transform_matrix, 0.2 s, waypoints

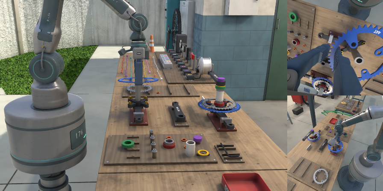R 416 74 161, 5 -15 -99, -30 94 -16, 16. Base. Camera 756 -1114 513, -25 92 -32, 97 26 0
matrix: -0.952 -0.302 0.050 0.416 -0.306 0.940 -0.150 0.074 -0.001 -0.158 -0.987 0.161; gripper: 0.016
base: 0.000 0.000 0.000

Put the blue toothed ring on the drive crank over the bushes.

matrix: -0.952 -0.302 0.050 0.416 -0.306 0.939 -0.156 0.069 0.000 -0.164 -0.986 0.110; gripper: 0.008
